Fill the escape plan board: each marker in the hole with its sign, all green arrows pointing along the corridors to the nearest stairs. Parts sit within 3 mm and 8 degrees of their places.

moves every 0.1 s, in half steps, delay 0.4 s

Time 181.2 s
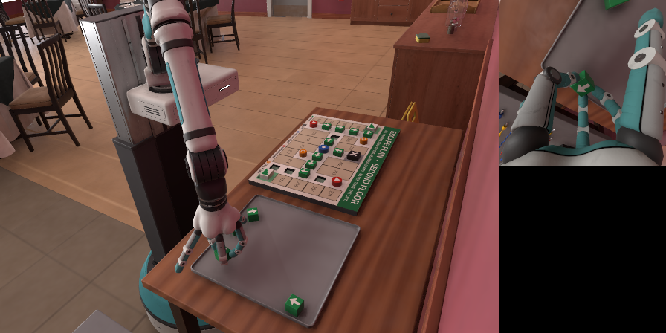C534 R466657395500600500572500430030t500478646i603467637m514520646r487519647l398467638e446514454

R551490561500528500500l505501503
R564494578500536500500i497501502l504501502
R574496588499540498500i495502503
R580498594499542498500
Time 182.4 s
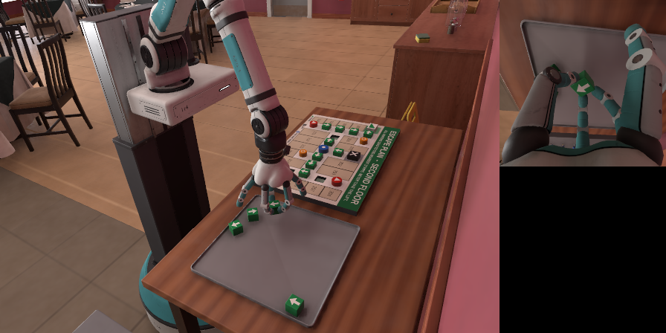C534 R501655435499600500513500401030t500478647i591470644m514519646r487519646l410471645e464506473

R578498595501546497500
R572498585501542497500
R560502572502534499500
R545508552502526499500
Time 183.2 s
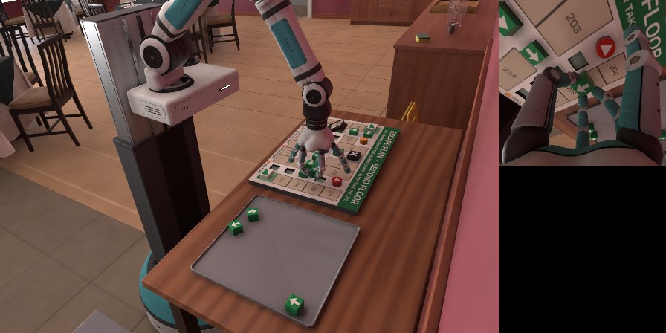C534 R534655473499600500453499412030t500478647i590471645m513519646r487519647l410471645e481507494

R497498499499500498500
hold
hold
R499510498
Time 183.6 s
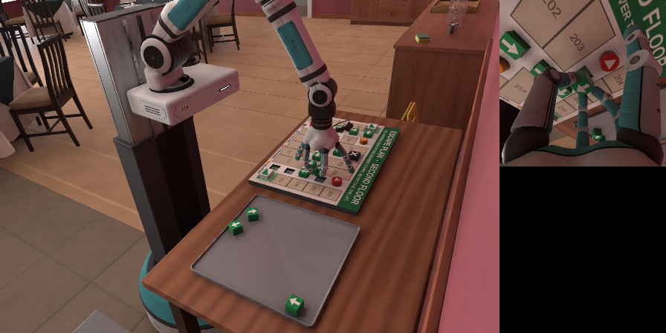C534 R537657476499600500448500415030t500478647i590471645m513519646r487519647l410471645e485510496

R499522498
R497522499
R496516500
R496514500
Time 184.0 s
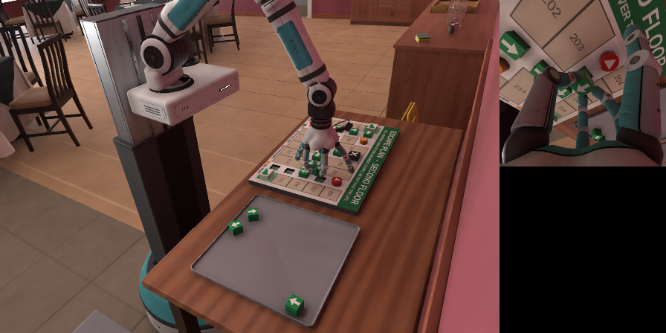C534 R537658476500600500448500415030t500478647i590471645m514519646r487519647l410471645e484510496

R497516499
hold
hold
hold
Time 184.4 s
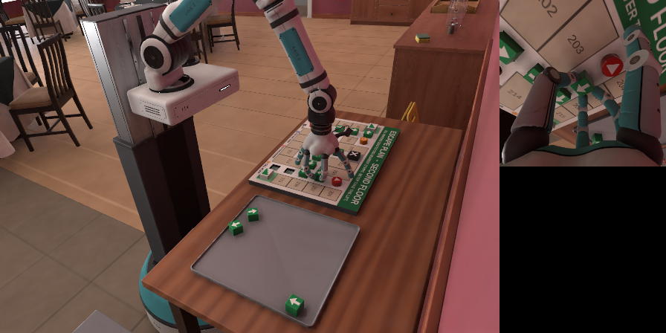C534 R537662476500600500448500415030t500478647i590471645m514519646r487519647l410471645e487513495

hold
hold
hold
hold
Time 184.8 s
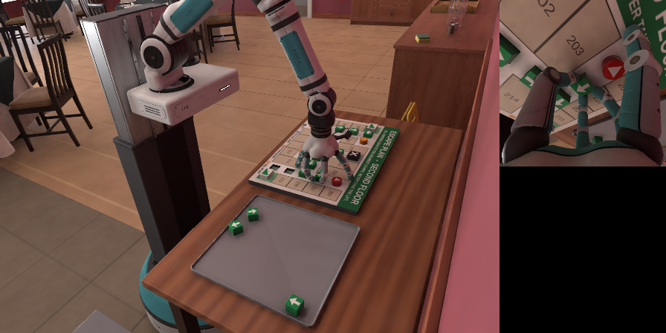C534 R537664476500600500448500415030t500478647i590471645m514519646r487519647l410471645e488514495

hold
R497500499t500505498m499497499r502496498
Rt500501500m500499500r500499500
R497500499t500499500m500501500r499500500
Rm501501500r499501500
Rt500499500
R497496499t500499500m501501500r499501500
R497482499t500495500i501500499m503504500r496504500l498500499
R496468498t500493499i512496493m504505500r496505500l488496493
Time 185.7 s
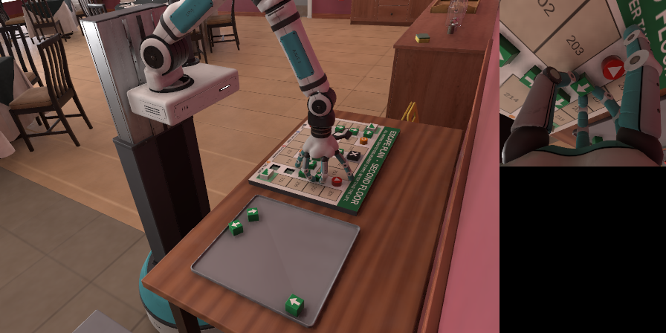C534 R537664476500600500448500415032t500476647i590471645m514520646r486520647l410471645e488514495

R492466484500494500500t500495499i515495491l483494489
R489472462500486500500i515495490m502502501r499502500l483494488
R483480438500476500500i511497492l488496491
R477488416500468500500i508498493m500499500l493498494
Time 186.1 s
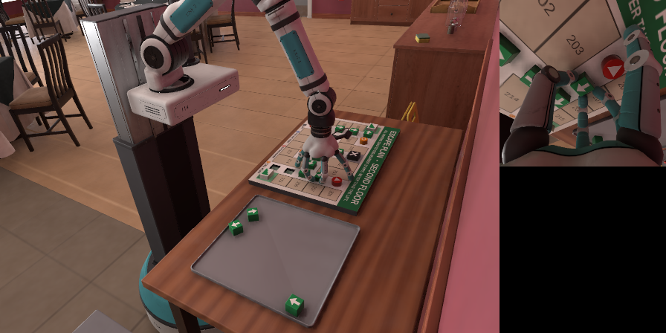C534 R537663476500600500448500415036t500474647i590471645m515522646r485521647l410471645e487513495

R470494399500462500500i506498495l496499497
R466498390500458500500
R466498385500456500500i504499496l497499497
R467498384498456501500i503499497
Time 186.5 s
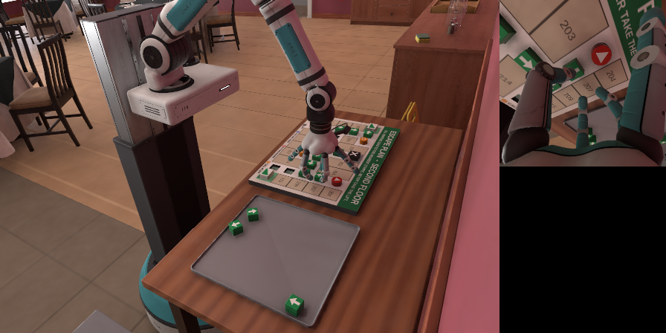C534 R535657468500600500457500410046t500469646i607465635m519526647r482525647l391465633e483510492

R468498386498456501500
R467498387500456500500
R466498385499458498500
R466498385497458499500
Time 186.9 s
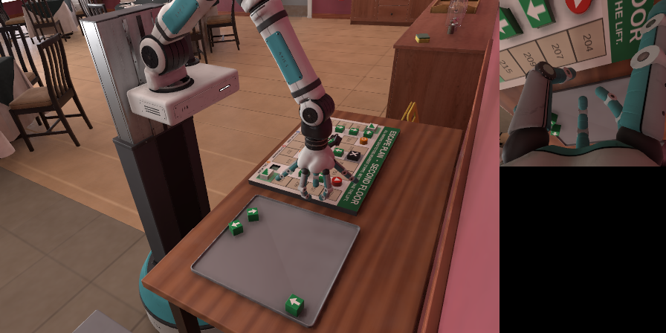C534 R529657445500600500486501401046t500469646i611464631m518525647r482525647l389464631e479512480

R467498387498456501500
R468498386498456501500
R467500384500456500500
R468500386500456500500
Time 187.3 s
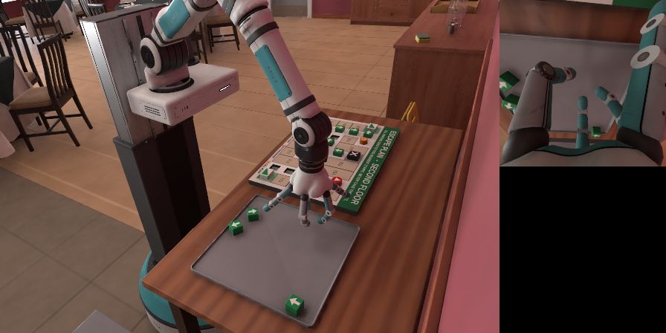C534 R522657420501600501519500402046t500469646i611464631m518525647r482525647l389464631e474518468

R467498387497456499500
R468498389497458499500
R472502403498464501500
R477508423498470501500
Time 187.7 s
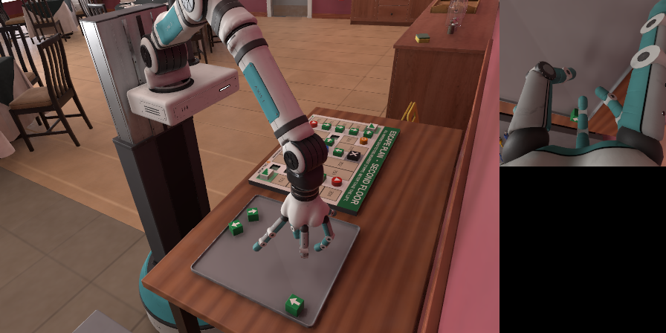C534 R515657395500600501550501413046t500469646i611464631m518525647r482525647l389464631e469527457

R486516450497480499500
R491518470499488498500
R496512489
hold
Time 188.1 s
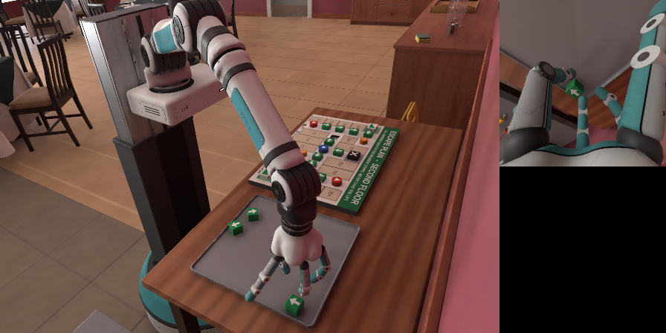C534 R508657371500600501574501433046t500469646i611464631m518525647r482525647l389464631e465541447

hold
hold
hold
hold
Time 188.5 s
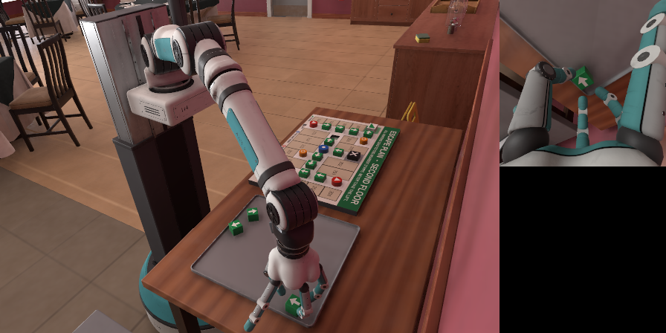C534 R506661363500600501581500441046t500469646i611464631m518525647r482525647l389464631e464550443

hold
R500498504
hold
R501496502
hold
R498498501
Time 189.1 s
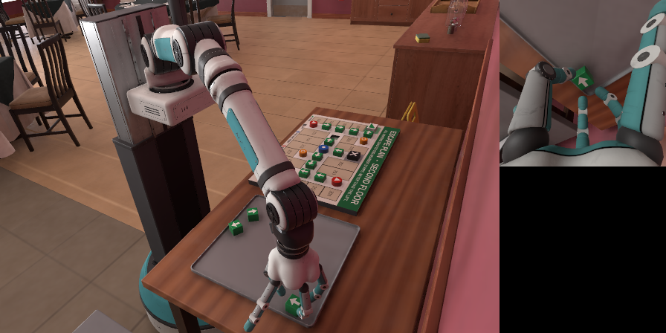C534 R506661363500600500581500441046t500469646i611464631m518525647r482525647l389464631e464550443

R499506503t500503500m498497500r502496499l498499498
R499518503t500504500m497496500r503495499
R501522502498502501500t500504500m497496500r503495500
R498516501t500504500m497496500r503496500
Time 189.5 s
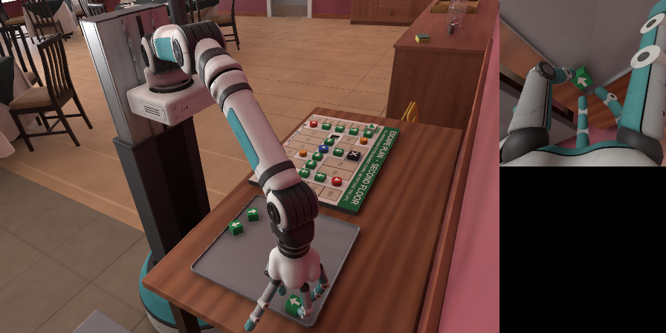C534 R507661364500600500581500441046t500469646i611464631m518525647r482525647l389464631e464550443

R499506503t500504500m497496500r503496500
R499502503t500504500m497496500r503496500
R499494503t500499500m498498500r500499500
R498484501t500503498i501500499m498498498r501498498
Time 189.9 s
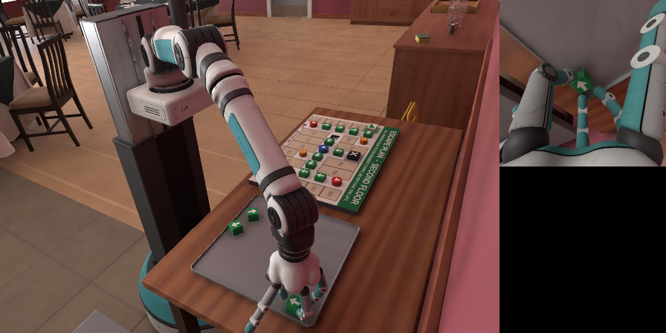C534 R507664364500600500580500440037t500473646i611464631m516521647r485521646l388463630e464552443

R498468501t500507497i498501501m497496497r503496497l502501502
R498454501t500510496i495502504m497494497r504494497l506502505
R499458503t500508496i494502505m497494497l508503507
R499476503i495501504l508503506
